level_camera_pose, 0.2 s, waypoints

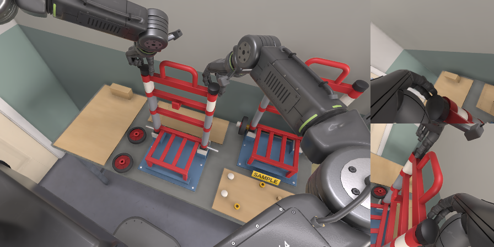R 87 433 427, 1 100 0, -55 1 83, 45, tips 13 10 104, 20 68 105, 5 68 105, -8 34 55, -18 32 50. L -129 432 514, 1 100 0, 69 0 -72, 44, tips 12 -11 104, 20 -68 106, 6 -68 105, -8 -34 55, -18 -33 50. Base. Camera 890, 0 83 56, 100 0 0
R522608357501600500445501583045t500500500i500500500m500500500r500500500l500500500 L468608378501600500569500428044t500500500i500500500m500500500r500500500l500500500 B500500500

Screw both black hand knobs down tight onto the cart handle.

R522608357500600500445501583045t500499500 L468608379500600500569500428044
